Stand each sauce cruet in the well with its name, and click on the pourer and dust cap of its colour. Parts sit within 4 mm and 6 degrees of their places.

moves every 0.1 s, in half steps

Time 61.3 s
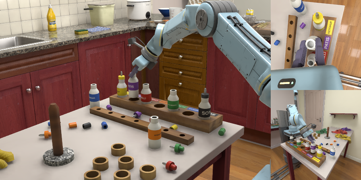C519 R493598582440577522534500594022e557535499

hold
R500500500
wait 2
R500508500
R500516500
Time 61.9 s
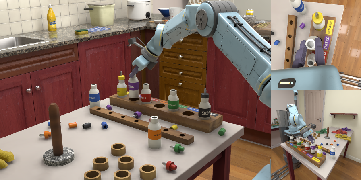C519 R493598582440577522534500594022e557535500

R500530500498500499500
R500536500
R500534500
R500522500
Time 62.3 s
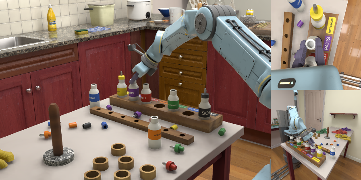C519 R493605582440577521534500594022e557539501

R500510500
hold
hold
hold
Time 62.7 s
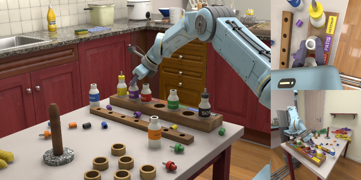C519 R493606582440577521534500594022e557539501

R500500500500500500513
hold
hold
hold
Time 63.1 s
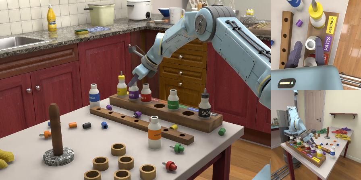C519 R493606582440577521534500594035e557539501

R502490501498502499500
R503468502494502494500
R506444494491504488500
R508424470487506483500
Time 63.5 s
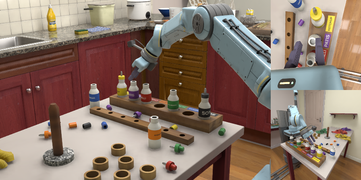C519 R494598581445582519536503593035e555537500

R512428440485506482500
R518458413485506482500
R523490397485506482500
R523508389485508482500
